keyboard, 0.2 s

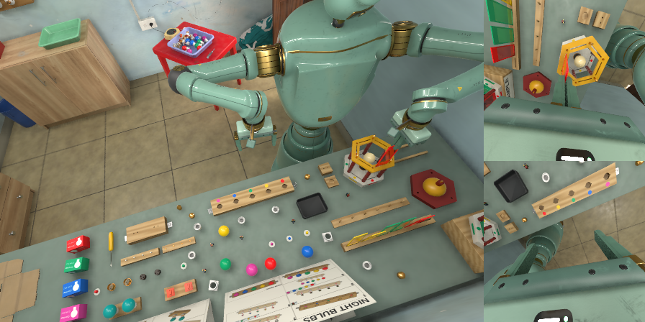R -31 733 494, 0 100 1, -99 0 -11, 110. L 443 756 472, 0 100 0, -27 0 96, 2. Base. Camera 1042, -10 86 50, 99 11 0

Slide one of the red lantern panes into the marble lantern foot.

L> f6 x2
